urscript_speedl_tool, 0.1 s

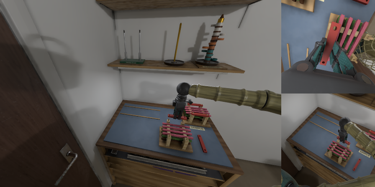R 276 508 527, 1 100 0, -24 0 -97, 21. Base. Camera 694, 0 51 86, 100 0 0

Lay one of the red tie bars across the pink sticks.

speedl(in_tool([0.008, 0.005, 0.027, 0.00, 0.00, 0.00]), a=5)
rq_move(215)
set_base([0.000, 0.000, 0.00])
